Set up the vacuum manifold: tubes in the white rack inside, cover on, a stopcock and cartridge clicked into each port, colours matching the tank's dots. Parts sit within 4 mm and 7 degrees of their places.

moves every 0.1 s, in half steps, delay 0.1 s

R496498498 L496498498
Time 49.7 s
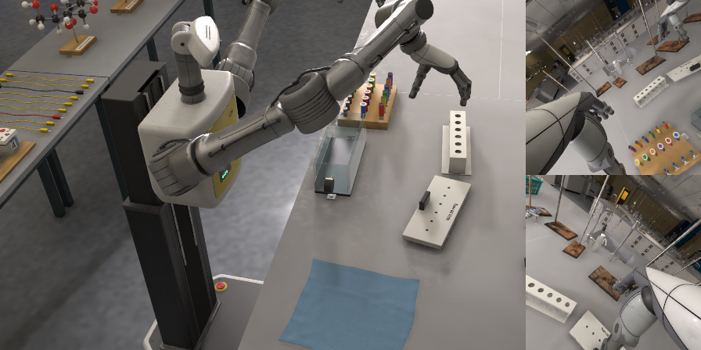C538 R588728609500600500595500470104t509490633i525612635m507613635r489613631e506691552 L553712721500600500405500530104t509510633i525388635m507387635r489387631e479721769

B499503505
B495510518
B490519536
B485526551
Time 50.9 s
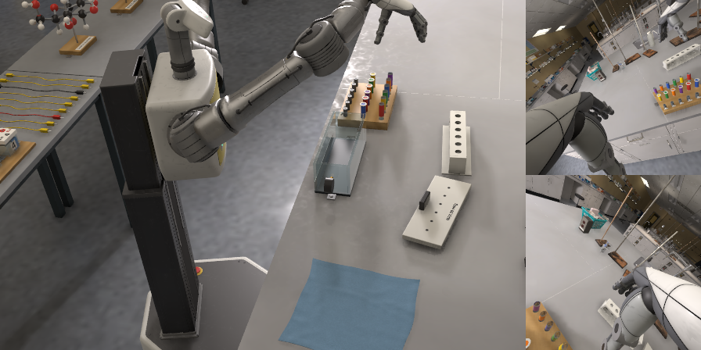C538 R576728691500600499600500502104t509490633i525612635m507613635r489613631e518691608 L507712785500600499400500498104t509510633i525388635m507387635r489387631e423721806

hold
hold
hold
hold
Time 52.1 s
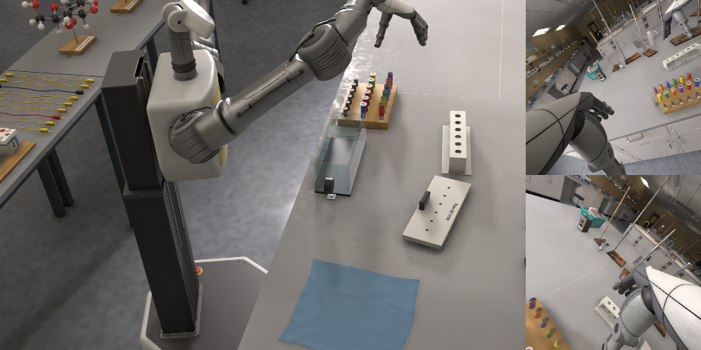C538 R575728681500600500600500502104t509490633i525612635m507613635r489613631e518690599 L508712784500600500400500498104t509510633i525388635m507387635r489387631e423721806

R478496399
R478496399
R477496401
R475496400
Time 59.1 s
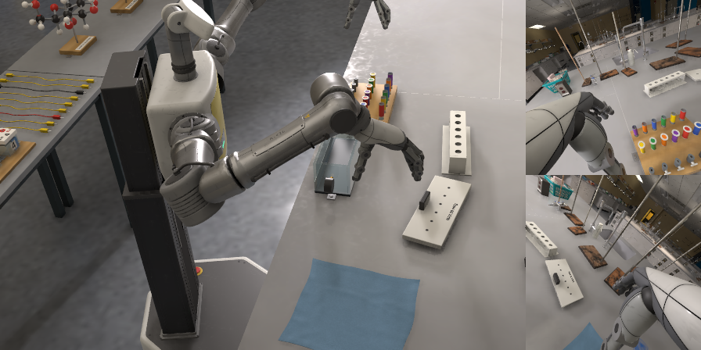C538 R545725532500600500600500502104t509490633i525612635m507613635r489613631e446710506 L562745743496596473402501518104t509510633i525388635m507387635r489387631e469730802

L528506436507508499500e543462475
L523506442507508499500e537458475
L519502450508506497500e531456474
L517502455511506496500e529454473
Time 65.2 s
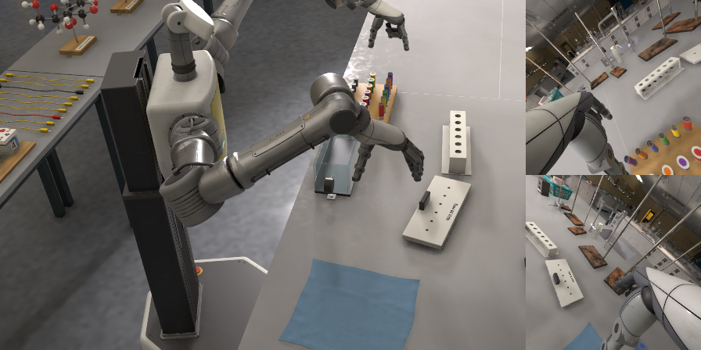C538 R545725532500600500600500502104t509490633i525612635m507613635r489613631e445710506 L574753720500600500404500528059t510502634i516400636m506453581r489456571e481700786

L497556501t502491500i500509500e510516502
L497556501t501491500i500510500
L497556501t502490500i500511500
L497552501t502490500i500511500
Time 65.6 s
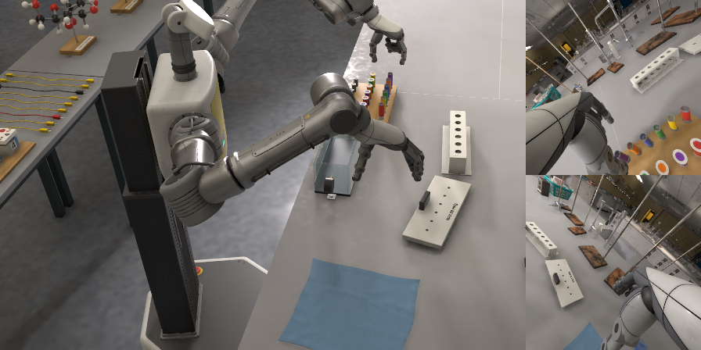C538 R545725532500600500600500502104t509490633i525612635m507613635r489613631e445710506 L574766720500600500404500528042t512490634i516411636m506453581r489456571e483704786

L497544501t502490500i500511500
L497524503t501491500i500511500
L497506501t501492500i500506500
L497498501t501493500i500505499
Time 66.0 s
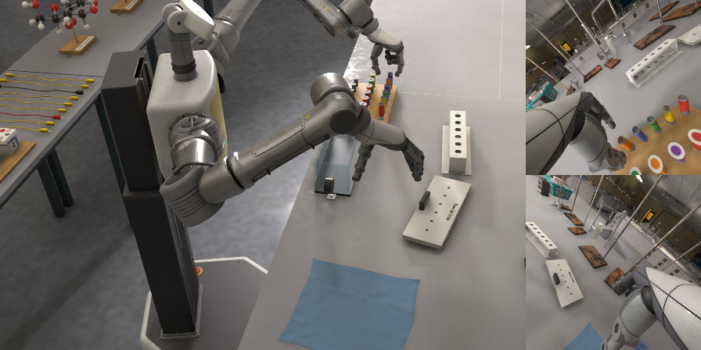C538 R545725532500600500600500502104t509490633i525612635m507613635r489613631e445710506 L574773720500600500404500528024t514479634i516424636m506453580r489456571e484707787

Lt500498499i501507498m500500499
Lt501481495i503524493m500500497r500500498
Lt500500501i499500500m500499500r500501500
Lt500500501m500500501r500500501
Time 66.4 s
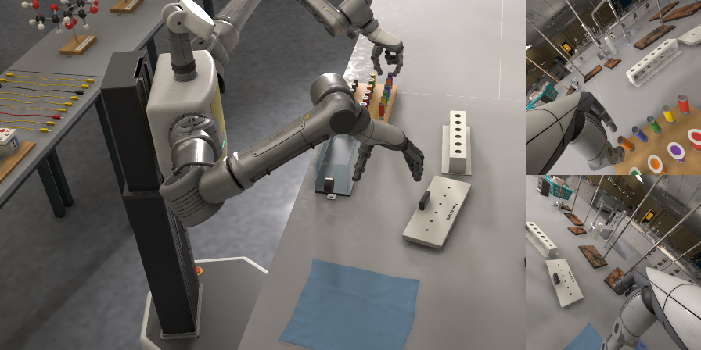C538 R545725532500600500600500502104t509490633i525612635m507613635r489613631e445710506 L574773720500600500404500528004t516467632i518440632m507453579r489456570e484707787

Lm500500502r500500501
L497500501
L499514502i500498501
L499528502
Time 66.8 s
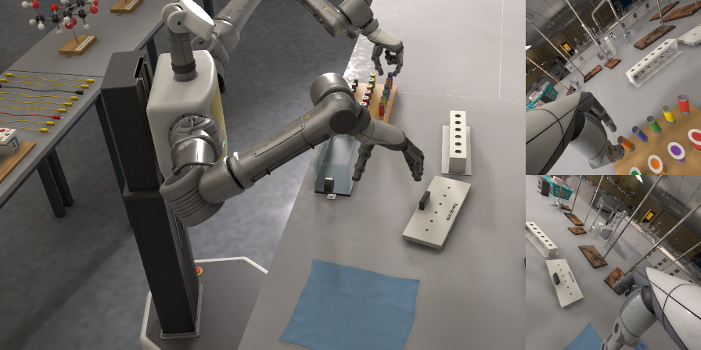C538 R545725532500600500600500502104t509490633i525612635m507613635r489613631e445710506 L574774720500600500404500528015t515471634i516428635m507453580r489457571e485708787

L499532502
L497526501
L497514503
hold
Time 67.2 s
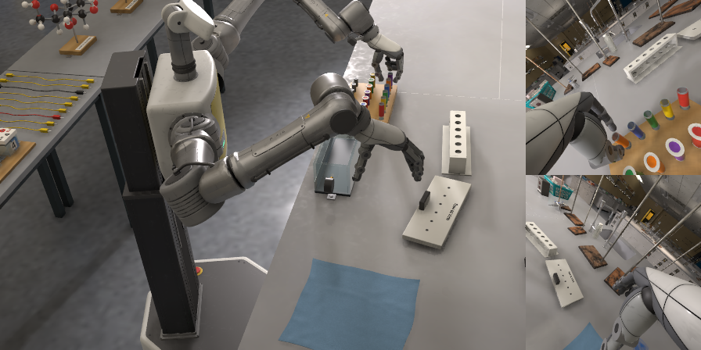C538 R545725532500600500600500502104t509490633i525612635m507613635r489613631e445710506 L574780720500600500404500528015t515472634i516427636m507453580r489457571e486711787

L497498501
hold
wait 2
L500500500t500497501i500504500
L500502500t501496501i500506500
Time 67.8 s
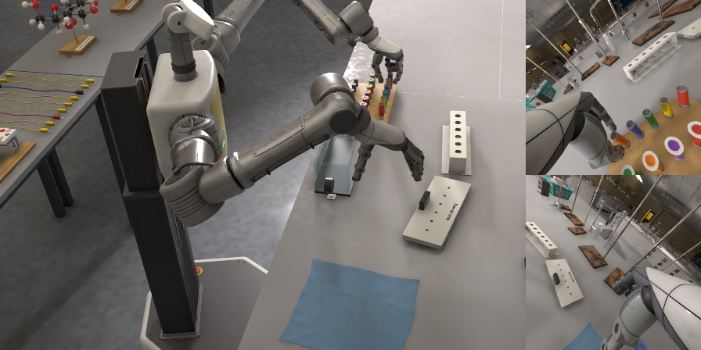C538 R545725532500600500600500502104t509490633i525612635m507613635r489613631e445710506 L574780720500600500404500528015t515472634i516427636m507453580r489457571e486711787

Lt501495500i500506500
Lt501494500i500506500
Lt501494500i501506500
Li501506500
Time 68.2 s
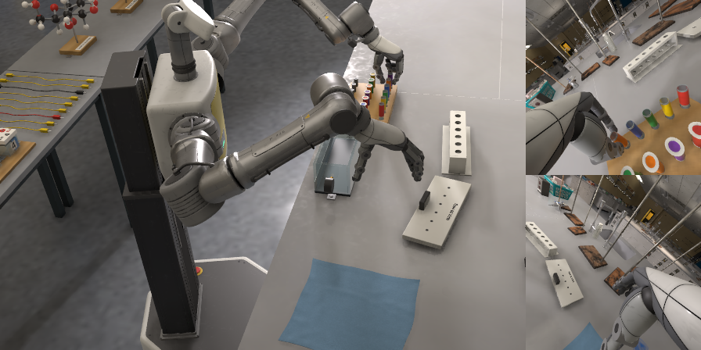C538 R545725532500600500600500502104t509490633i525612635m507613635r489613631e445710506 L575781720500600500404500528006t516466635i517434636m507453580r489457571e486711787

Lt500498499i500504499
L497496501t501492497i501509497m500500498r500500498
L497480501t501487495i502513495m500500496r500500497e501486494
L497458501t501484495i502514495r500500497
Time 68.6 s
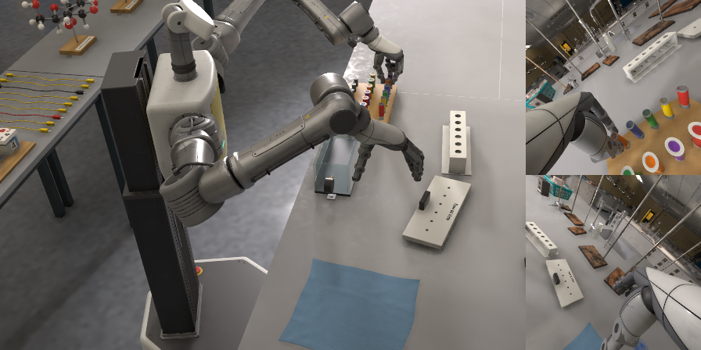C538 R545725532500600500600500502104t509490633i525612635m507613635r489613631e445710506 L575780720500600500404500528004t516465634i517437636m507453579r489456570e486710787

L498428499t501484495i502514495m500500497r500500497
L501406494t501485496m500500497r500500497
L506396476t501485496m500500497r500500497
L512398457t501485495m500500497r500500497e520452459
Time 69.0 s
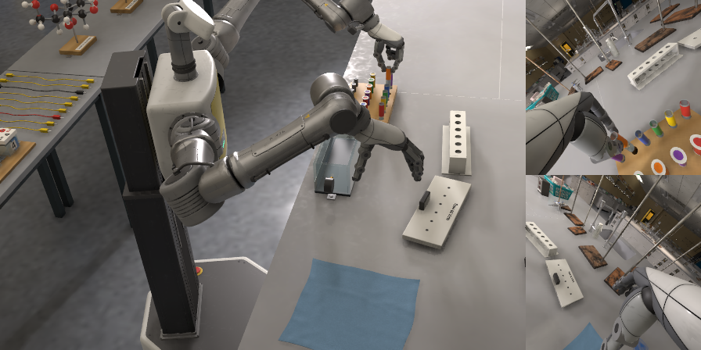C538 R545724532500600500600500502104t509490633i525612635m507613635r489613631e445710506 L575764719500600500404500527003t516464634i517437636m507453575r489456566e484703785

L521408437t501485495m500500497r500499497
L527418422t501485495m500500497r500499497
L531432413t501485496m500500497r500499497
L531442409t501485496m500500497
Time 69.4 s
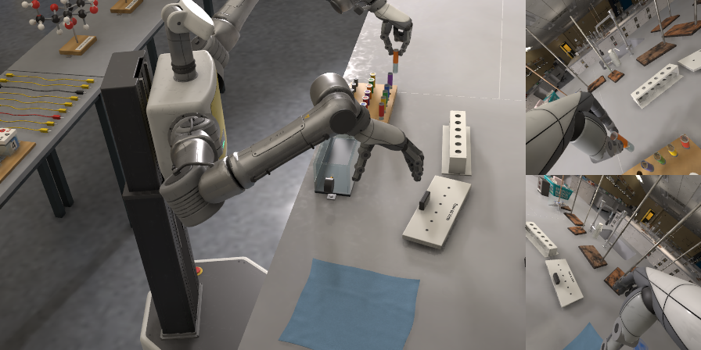C538 R545725531500600500600500502104t509490633i525612635m507613635r489613631e446710506 L580745704500600500404500528003t516464634i517437636m507453572r489455563e492694772

L531452402t501485496m500500497r500499498e554470414
L534460401t501485495m500499497e552474409
L535466399t501485495r499498499e552482405
L535474398t501485495e551492402
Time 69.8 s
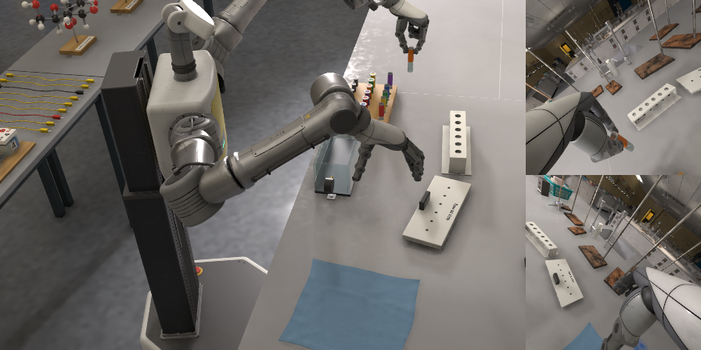C538 R545725531500600500600500502104t509490633i525612635m507613635r489613631e445710506 L588736683499600500404499528003t516464634i517437636m507452568r489454560e503688754

L534482395t501485495e548498399
L537490394t501485495e546506393
L536500396t501485495e542512392
L536508396t501485496e539520388
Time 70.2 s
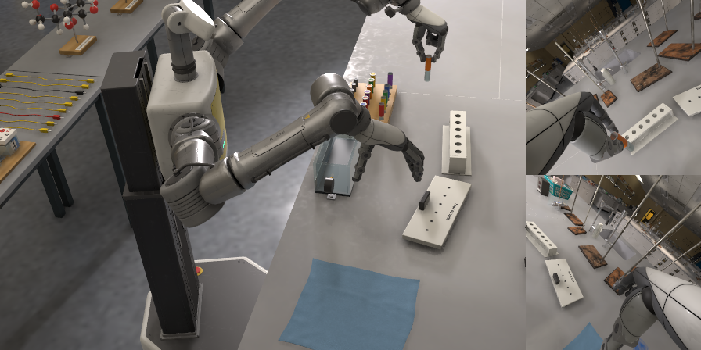C538 R545725531500600500600500502104t509490633i525612635m507613635r489613631e446710506 L596733660499600500404499528003t516464634i517437636m507451568r488453560e512688731

L535518398t501485496e536528387
L534530399499502497500t501485496e533538388
L532546405t501485495e529548393
L529560417t501485495
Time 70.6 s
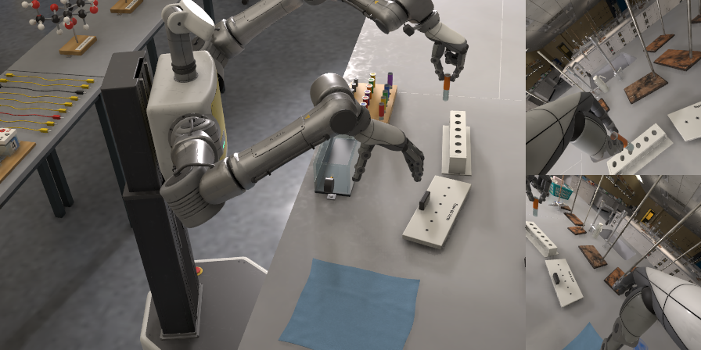C538 R545725531500600500600500502104t509490633i525612635m507613635r489613631e446710506 L603737640499600500404499528004t516464635i517437636m507451568r488453560e518693714

L522578438t501485495
L515586461t501485495
L507576483t501485495
L501554498t501485495
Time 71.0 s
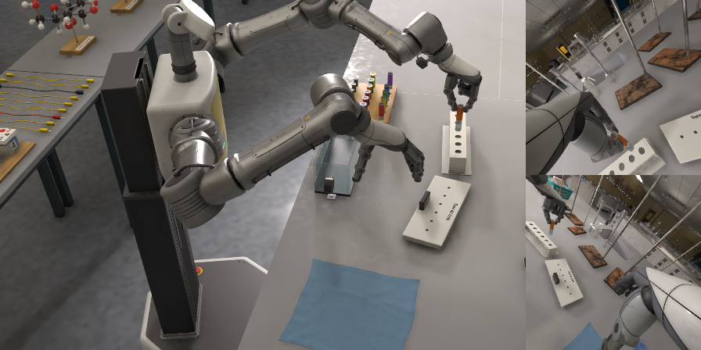C538 R545725531500600500600500502104t509490633i525612635m507613635r489613631e446710506 L609754625499600500404499528003t516464634i517437636m507451568r488453560e523706699

L497528503t501485495e505512493
L497506503t501485495
Lt501485495
Lt501485495
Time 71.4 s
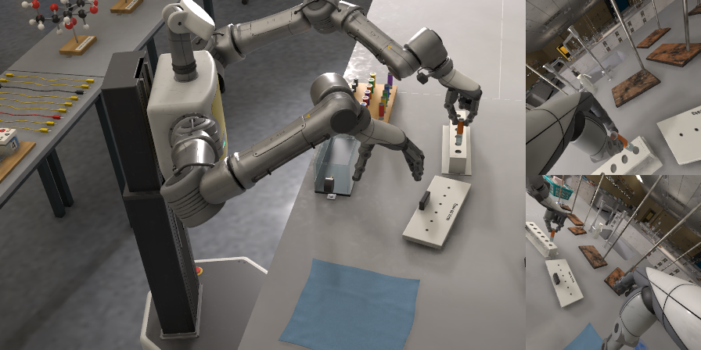C538 R545724532500600500600500502104t509490633i525612635m507613635r489613631e445710506 L609760625500600500404500529003t516464634i517437636m507451568r488453560e523706699

Lt501485496
Lt501485496
Lt501485495
Lt502485495
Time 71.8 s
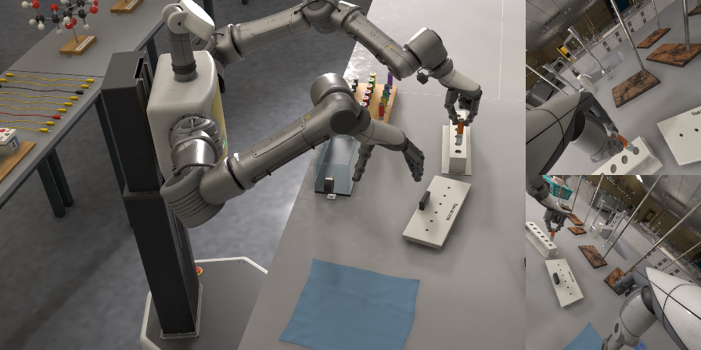C538 R545725532500600500600500502104t509490633i525612635m507613635r489613631e445710506 L609760625500600500404500529003t516464635i517437636m507451568r488453560e523706699

Lt502485495
Lt501485495
L497504501t501485495
L497516501t501485495
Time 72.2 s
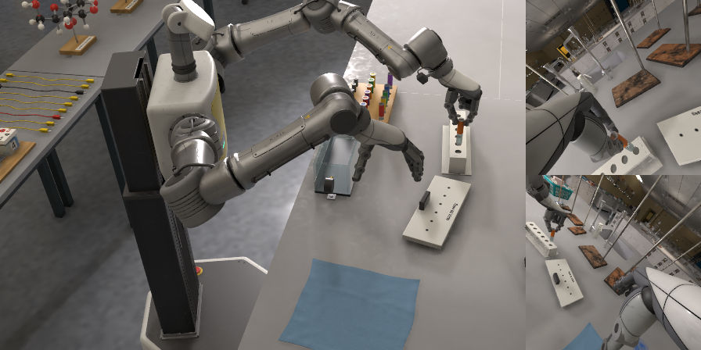C538 R545725531500600500600500502104t509490633i525612635m507613635r489613631e445710506 L609760625500600500404500529003t516464634i517437636m507451568r488453560e523707699

L497524501t501485495
L498524504t501485495
L498520504t501485495
L497512503t501485496
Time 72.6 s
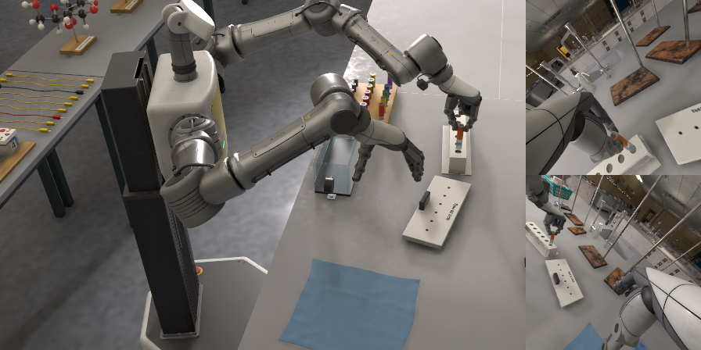C538 R545725531500600500600500502104t509490633i525612635m507613635r489613631e445710506 L609765625500600500404500529003t516464634i517437636m507451568r488453560e524709699

L495508502t501485496
L497508503t501485495
L497508503t502485495
L497506503t502485495
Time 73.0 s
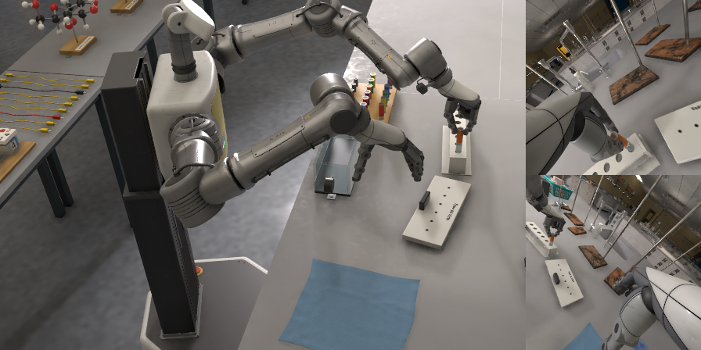C538 R545725531500600500600500502104t509490633i525612635m507613635r489613631e445710506 L609767624500600500404500529003t516464634i517437636m507451568r488453560e525710700

L497504503t501485495
Lt501485495
Lt501485495
Lt501485495
Lt501485495
L498504504t501485495
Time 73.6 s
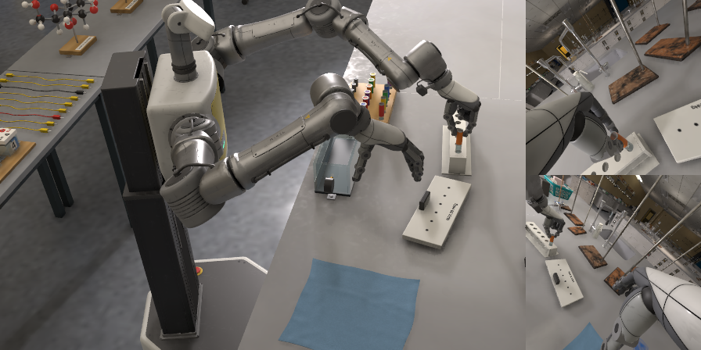C538 R545725531500600500600500502104t509490633i525612635m507613635r489613631e445710506 L609768624500600500404500529003t516464634i517437636m507451568r488453560e525710700

L497516503t501485495
L497530503t501485496
L497538503t501485496
L497540503500500500500t501485495
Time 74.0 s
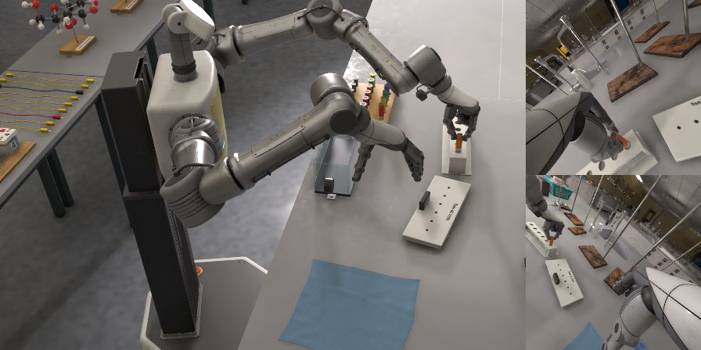C538 R545725531500600500600500502104t509490633i525612635m507613635r489613631e445710506 L609773625500600500404500528004t516464634i517437636m507451568r488453560e525712700

L497536503t502485495e504518491
L497526503t502485495
L497514503t501485495
L497506503t501485495
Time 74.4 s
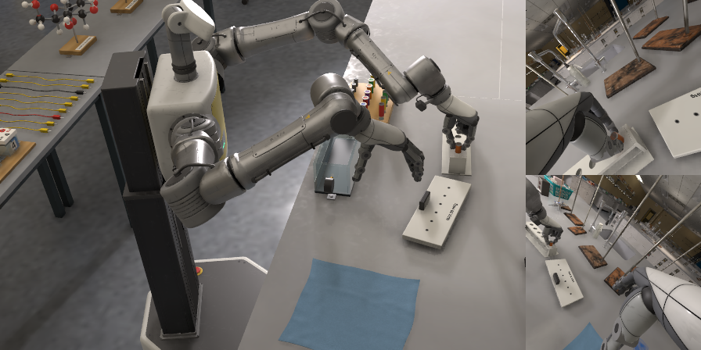C538 R545725531500600500600500502104t509490633i525612635m507613635r489613631e445710506 L609780625500600500404500528003t516464634i517437636m507451568r488453560e526716700

Lt501485495
Lt501485495
Lt501485495
Lt501485495
Lt500493498i501507498
Lt500500501i500501500
L497496503t500501500i500499500
hold
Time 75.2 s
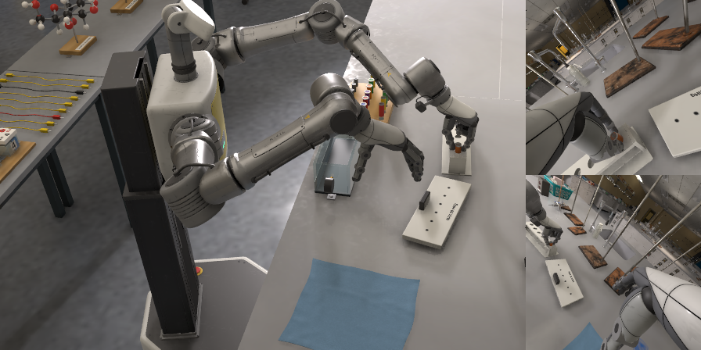C538 R545725531500600500600500502104t509490633i525612635m507613635r489613631e446710506 L609780625500600500404500528006t516465635i517436636m507451568r488453560e526716700

Lt500500499i500499499
Lt500501500
L497486503t499505500i499495500m500500501
L497466503t499508500i499491500m500500502r500502505
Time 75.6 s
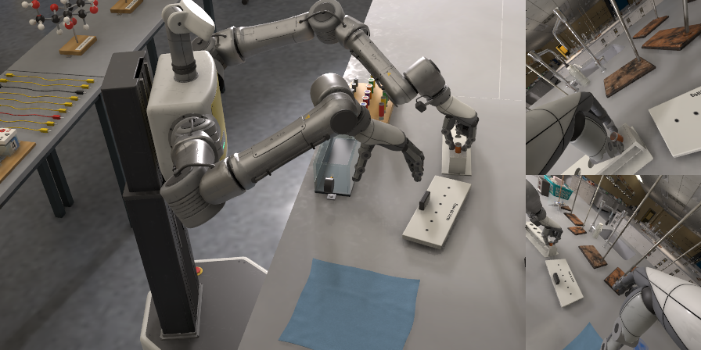C538 R545725531500600500600500502104t509490633i525612635m507613635r489613631e446710506 L609780625500600500404500528007t516466634i517435635m507451568r488453560e526716700

L493438510t499506500i499493500m500501508r500501505
L488414523t500502500m500501505r500501506
L479406543m500501508r501501506e485446535
L471412564i500501500m500500506e480440557
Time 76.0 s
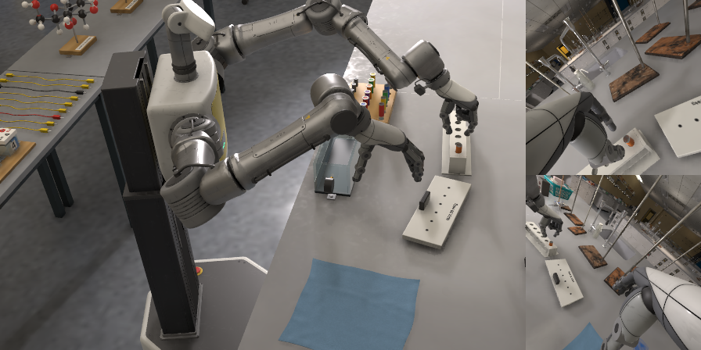C538 R545725531500600500600500502104t509490633i525612635m507613635r489613631e445710506 L607764629500600500404500528016t515472635i516426635m507453574r489455567e524706706

L463424582r501502504e478444577
L458438593e475454589
L457452599m500500501e470462594
L456464603e468470595
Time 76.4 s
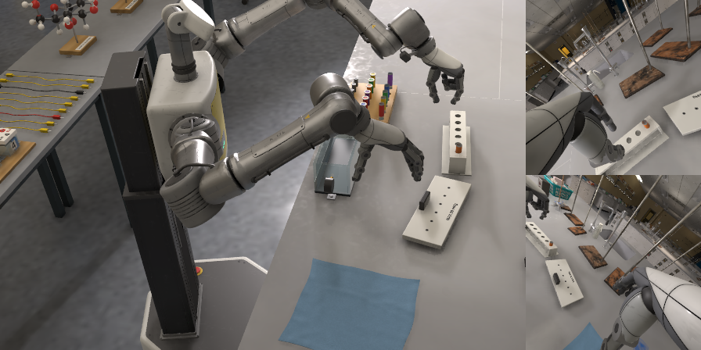C538 R545725532500600500600500502104t509490633i525612635m507613635r489613631e446710506 L599751647501600500404501528016t515472635i516427635m507453579r490457571e517695726

L452476606e464478598
L452486608e461486596
L453496610e457494595
L453504610e455502594
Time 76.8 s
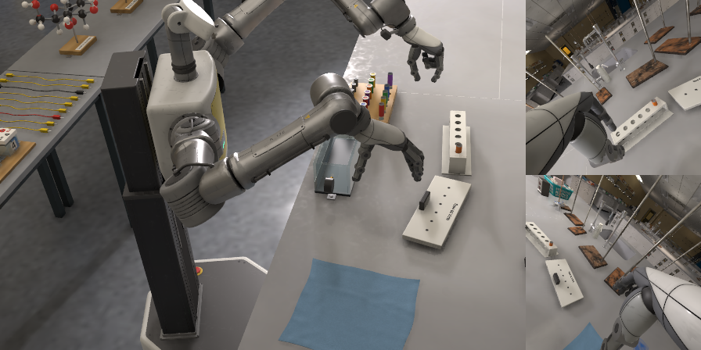C538 R545725532500600500600500502104t509490633i525612635m507613635r489613631e445710506 L590747670501600500404501528016t515472635i516427635m507453580r490457571e508691748

L453514608e452508591
L454524607e453514584
L453534604e449520583
L455544600
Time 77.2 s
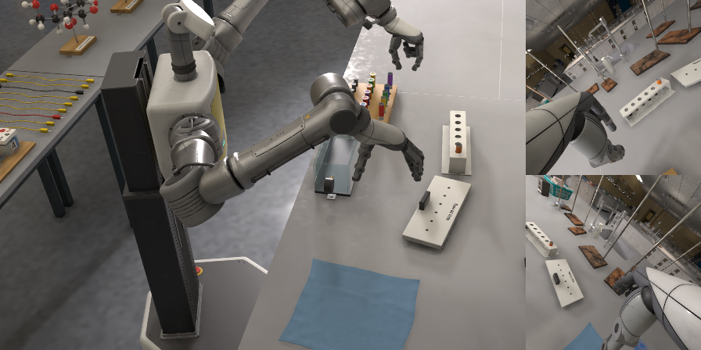C538 R545725532500600500600500502104t509490633i525612635m507613635r489613631e445710506 L580752692501600500404501528016t515472635i516427635m507453580r490457571e496693768

L461560592
L465574581
L473586562
L481588540e493538527
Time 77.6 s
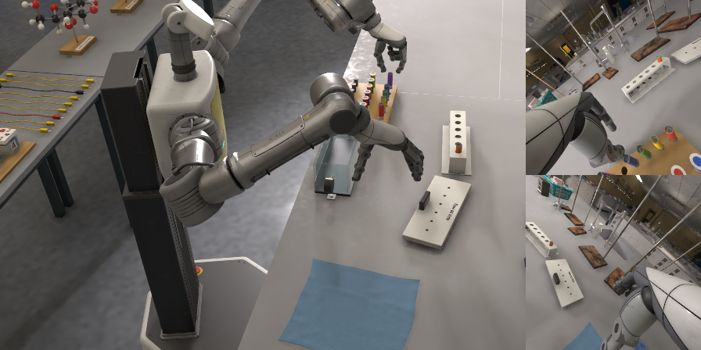C538 R545724532500600500600500502104t509490633i525612635m507613635r489613631e446710506 L573767708500600500404500528016t515472635i516427635m507453580r490457571e488702781

L488578523
L494556508
L497532503
L497512501
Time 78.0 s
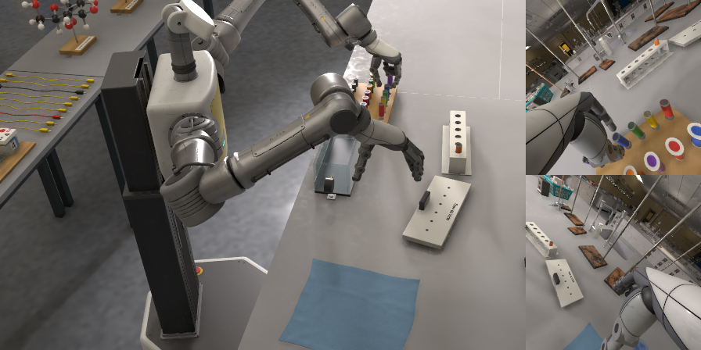C538 R545725532500600500600500502104t509490633i525612635m507613635r489613631e446710506 L572780711500600500404500528016t515472635i516427635m507453580r490457571e489707784

hold
hold
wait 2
L499500502t501496500i500504500
L499502502t501494500i500505500
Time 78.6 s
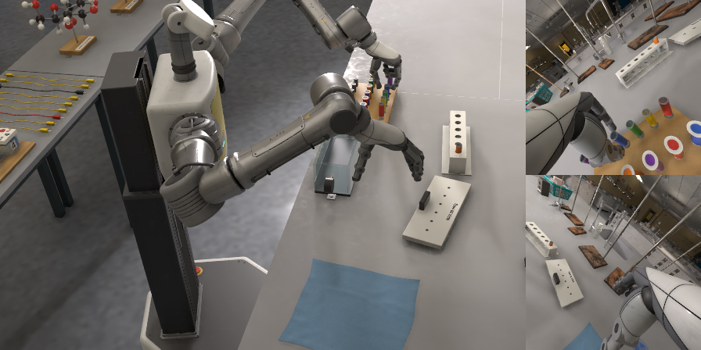C538 R545725532500600500600500502104t509490633i525612635m507613635r489613631e446710506 L572780711500600500404500528015t515471635i516428636m507453580r490457571e489707784

Li501506500
Lt501495500i501506500
Lt501495500i501506500
Lt501495500i501506500
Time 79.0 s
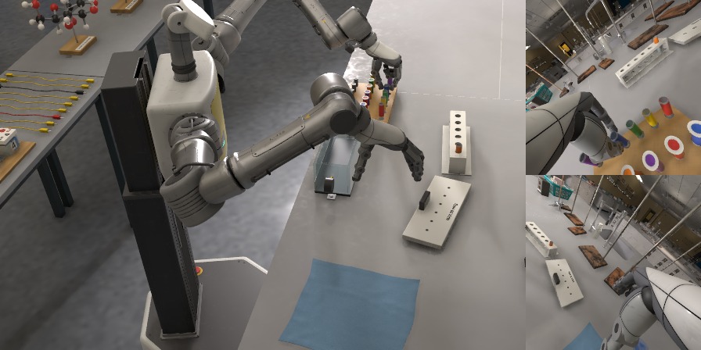C538 R545725532500600500600500502104t509490633i525612635m507613635r489613631e446710506 L572780711500600500404500528005t516465635i517435636m507453580r490457571e489708784

Lt500498499i500503499
L497496501t501493497i501508497m500500499r500499499
L497482501t501487495i502513495m500500496r500500497
L497462501t501485495i502514495
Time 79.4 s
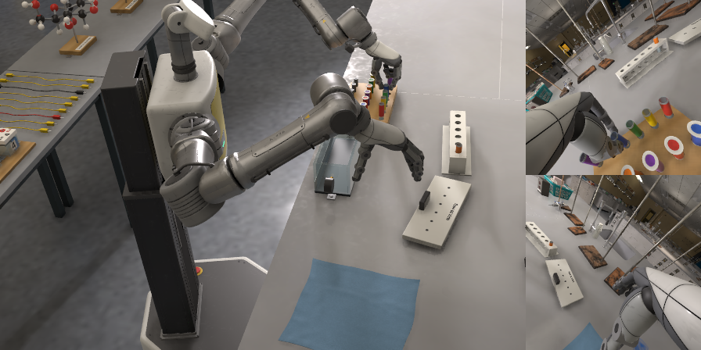C538 R545725532500600500600500502104t509490633i525612635m507613635r489613631e446710506 L572780711500600500404500528004t516464634i517436635m507453579r490456570e489708784

L500434500t501485496r500500497
L500414496t501486496m500500497r500500497e488458486
L505402483t501486496m500500497r500500497e498452475
L513402469t501486495m500500497r500500497e511454465
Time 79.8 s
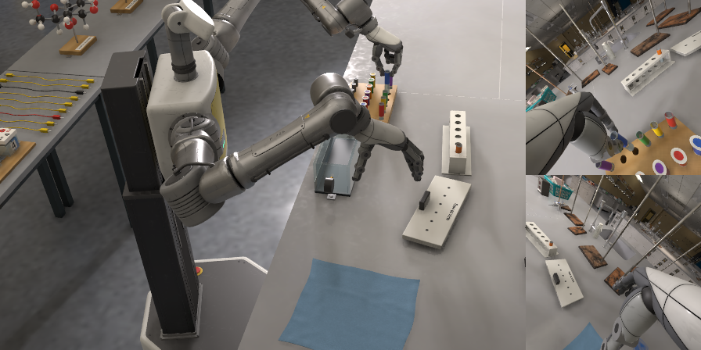C538 R545724532500600500600500502104t509490633i525612635m507613635r489613631e446710506 L573763710500600500404500528003t516463634i517436635m507453574r490457566e486699781

L524410449t501486495m500500497r500499497
L532422435t501486495m500500497r500499497
L537436424t501487496m500500497
L540450417t501487496m500500497r499499498
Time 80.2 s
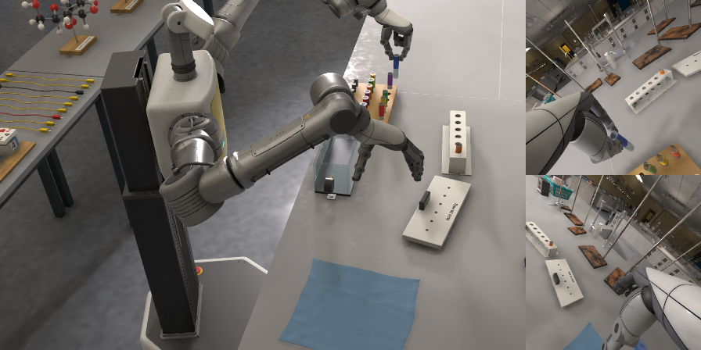C538 R545725531500600500600500502104t509490633i525612635m507613635r489613631e446710506 L579746696500600500404500528003t516463634i517436635m507453571r490456562e494691770

L542460412t501487496m500499497e555478413
L544470408t501487496r499499499e553482407
L544478408t501487496r500498499
L545486406t500487496
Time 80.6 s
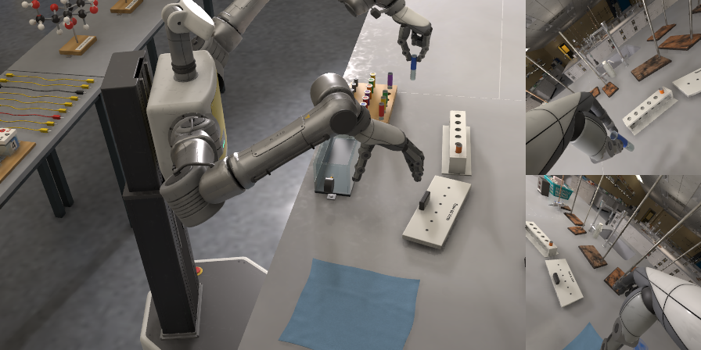C538 R545725531500600500600500502104t509490633i525612635m507613635r489613631e445710506 L589739676499600500404499528003t516463634i517436635m507452568r489454561e504688751

L547496407t500487496
L547504407t500487496e546514398
L546512409t500487496e543520394
L544520408t500487496e541530394
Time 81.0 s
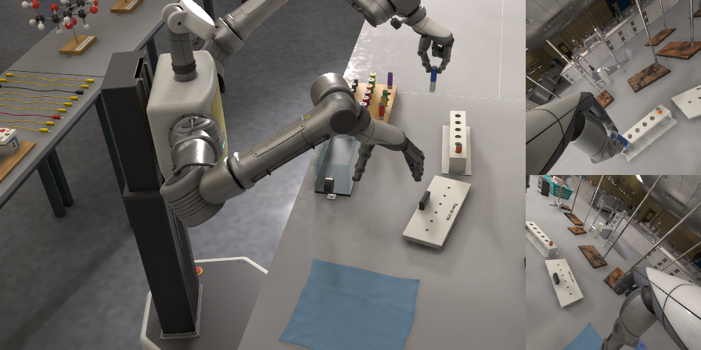C538 R545725531500600500600500502104t509490633i525612635m507613635r489613631e446710506 L600740656499600500404499528003t516463634i517436635m507452568r489453560e514690730

L542532412t500487496e538542397
L542544418t500487496e534550399
L536560433t500487496e530554415
L527568448t500487496
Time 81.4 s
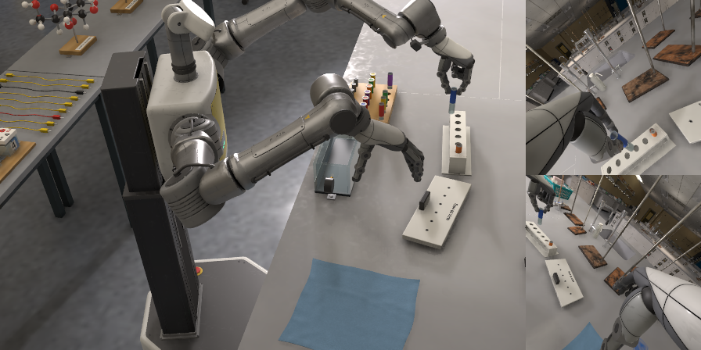C538 R545725531500600500600500502104t509490633i525612635m507613635r489613631e446710506 L608749638499600500404499528003t516463634i517436635m507452568r489453560e521699709

L514562473t500487496
L506546492t500487496
L499524502t500487496
L497508503t500487496
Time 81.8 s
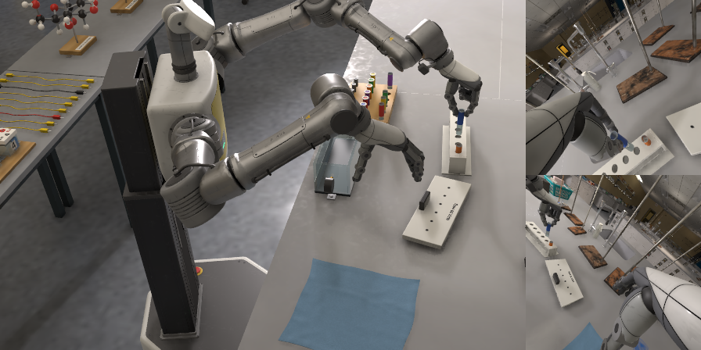C538 R545725532500600500600500502104t509490633i525612635m507613635r489613631e445710506 L611759633500600500404500528003t516463634i517436635m507452568r489453560e523705706

Lt500487496
Lt500487496
Lt500487496
Lt500487496
Lt500487496
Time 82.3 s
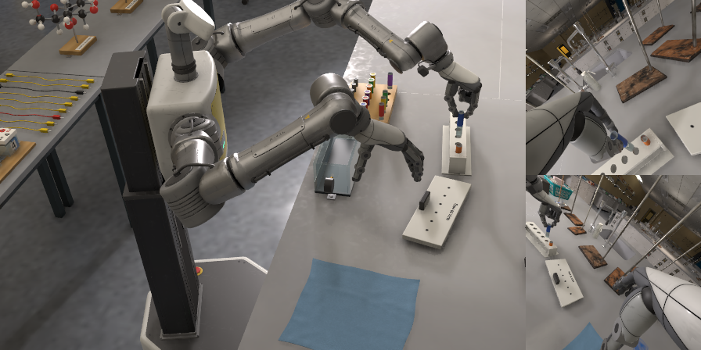C538 R545725531500600500600500502104t509490633i525612635m507613635r489613631e445710506 L611760633500600500404500528003t516463634i517436635m507452568r489453560e523705706

Lt500487496
Lt500487496
Lt500487496
L498504504t500487496
L498516504t500487496
L499524502t500487496
L497524501t500487496
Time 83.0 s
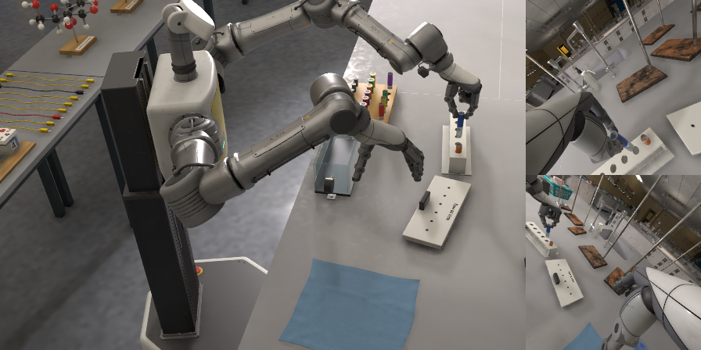C538 R545725531500600500600500502104t509490633i525612635m507613635r489613631e445710506 L611761634500600500404500528003t516463634i517436635m507452568r489453560e524706706

L497518503t500487496
L497512503t500487496
L497508503t500487496
L497508503t500487496
